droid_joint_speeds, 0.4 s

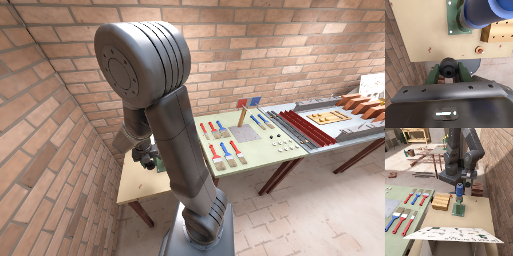R joints -70 24 113 0 44 43, 237 298 194, 0 0 -100, 44 -90 0, 45. Torso joints 487. Base. Camera -88 17 768, 74 14 -66, 19 -98 0

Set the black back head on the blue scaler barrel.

[0.25, -0.32, -0.39, 0.00, 0.71, -0.29, 0.68, 0.000, 0.000, 0.000, 0.000]
